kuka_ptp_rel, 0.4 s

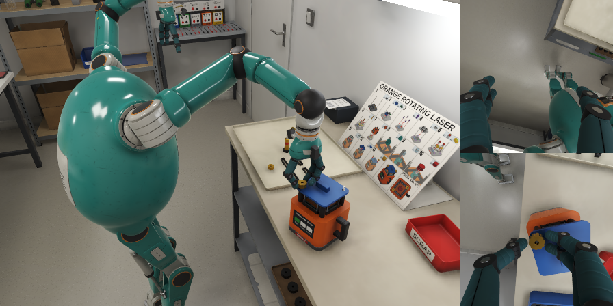R joints 117 9 110 111 76 84 91, 345 -473 184, 0 0 -100, 100 -8 0, 27, tips 0 -23 145, 12 22 147, -12 22 146. L joints 129 94 -79 114 -51 111 -36, 300 300 391, 0 0 -100, 0 -100 0, 126, tips 0 75 145, 12 -74 147, -12 -74 147. Torso joints 483. Base. Camera -184 -1015 772, 41 73 -55, 86 -51 -3

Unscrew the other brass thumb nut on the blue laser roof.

R: PTP_REL {A1 -3.33, A2 -1.33, A3 -3.14, A4 -0.21, A5 2.00, A6 3.71, A7 45.72}
R: GRIP(18.1)
R: SET_thumb({thumb_x 0.0, thumb_y 5.1, thumb_z 0.0})
R: SET_index({index_x 0.0, index_y -4.8, index_z 0.0})
R: SET_middle({middle_x 0.0, middle_y -3.9, middle_z 0.1})
L: PTP_REL {A1 -0.09, A2 -0.06, A3 -0.06, A4 -0.05, A5 -0.05, A6 -0.05, A7 -0.05}
